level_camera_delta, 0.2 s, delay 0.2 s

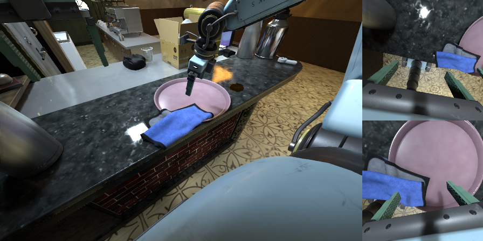R 57 249 457, -13 97 22, 48 -13 87, 110. L -221 99 253, 0 100 0, 82 0 57, 110. Camera 1397, 0 71 70, 100 0 0

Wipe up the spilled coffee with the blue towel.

R499523515499539512500 L500500500
